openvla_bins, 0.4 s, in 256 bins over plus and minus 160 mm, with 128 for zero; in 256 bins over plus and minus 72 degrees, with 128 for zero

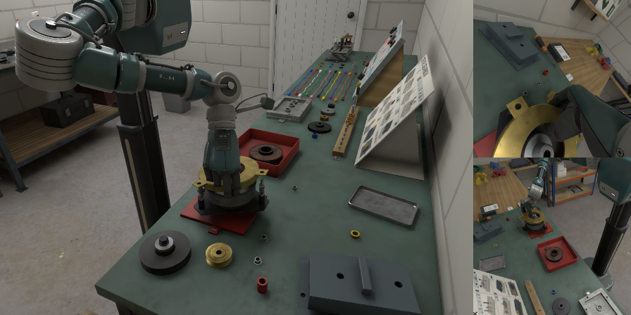R -12 72 720, 2 81 59, 3 59 -81, 10, tips 14 30 123, 24 57 125, 6 55 124, -11 43 56, -22 42 51. Base. Camera 534, -2 -86 -51

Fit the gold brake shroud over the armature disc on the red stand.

128 128 128 128 128 128 0 128 128 128 128 128 129 128 128 129 128 127 130 128 128 129 128 128 128
